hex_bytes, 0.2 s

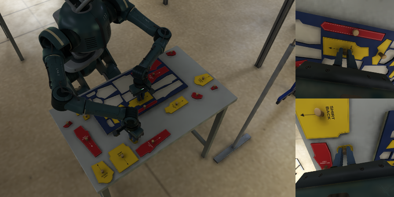R -70 1177 636, 0 100 0, -73 0 69, 12. L -35 1168 883, 0 100 0, -84 0 -54, 13. Base. Camera 1998, 0 80 60, 100 0 0

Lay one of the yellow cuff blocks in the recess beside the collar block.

800800800800800800FFF800800800800800800C75800800800
